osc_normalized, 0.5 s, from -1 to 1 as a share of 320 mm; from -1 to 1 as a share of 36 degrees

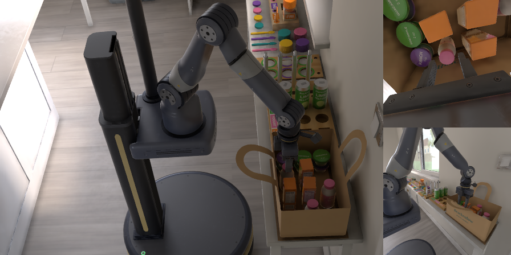R 409 -231 136, -1 0 -100, 0 -100 0, 47. Base. Camera 257 -1338 1468, -9 69 -72, 99 2 -11

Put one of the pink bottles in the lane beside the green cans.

[0.002, 0.001, -0.066, 0.000, 0.000, 0.000, 0.15, 0.000, 0.000, 0.000]
